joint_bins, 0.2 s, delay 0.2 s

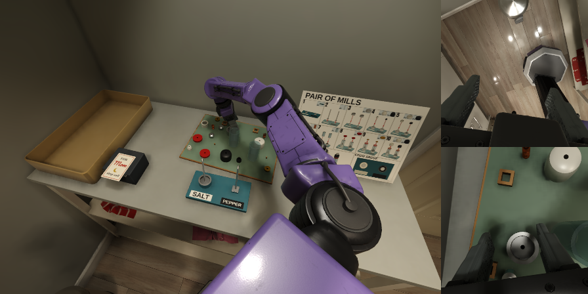R joints 92 42 47 40 -46 -96 -23, 549 -565 66, -27 -31 -91, -74 67 0, 59. L joints 170 -17 -49 100 51 -104 -17, 364 434 458, 0 0 -100, 0 -100 0, 94. Torso joints 830. Base. Head -43 50. Camera 106 -53 682, 47 -45 -76, -69 -73 0

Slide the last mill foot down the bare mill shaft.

128 127 128 127 128 128 128 161 128 128 128 128 128 128 128 255 128 128 128 128 128 128
